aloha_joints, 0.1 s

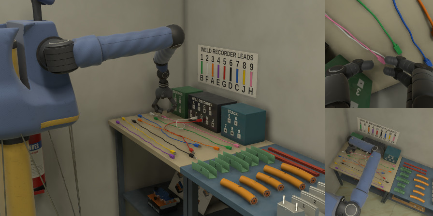R joints 97 6 -117 81 -56 5 31, 852 150 43, 13 14 -98, -73 69 1, 23, tips 0 -23 159, 15 22 161, -15 22 160. Torso joints 763. Base. Camera -503 -1916 739, 52 81 -26, 84 -55 -2
[1.699, 0.098, -2.034, 1.416, -0.972, 0.095, 0.543, 0.15, 0.000, -0.023, 0.159, 0.015, 0.022, 0.161, -0.015, 0.022, 0.160, 0.763, 0.000, 0.000, 0.000]

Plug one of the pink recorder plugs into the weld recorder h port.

[1.714, 0.100, -2.067, 1.409, -0.916, 0.160, 0.293, 0.15, 0.000, -0.023, 0.159, 0.015, 0.022, 0.160, -0.015, 0.022, 0.160, 0.763, 0.000, 0.000, 0.000]
